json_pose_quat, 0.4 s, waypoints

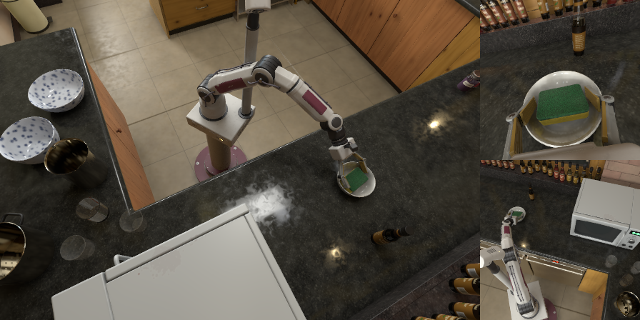R 98 821 1055, 32 77 -55, 92 -39 0, 111. Camera 715 559 2050, -38 -20 -90, -51 86 3
{"arm": {"position": [0.098, 0.821, 1.055], "rotation": [0.264, -0.733, -0.486, -0.397], "gripper": 0.111}}

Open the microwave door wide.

{"arm": {"position": [0.118, 0.775, 1.107], "rotation": [0.263, -0.735, -0.484, -0.396], "gripper": 0.115}}
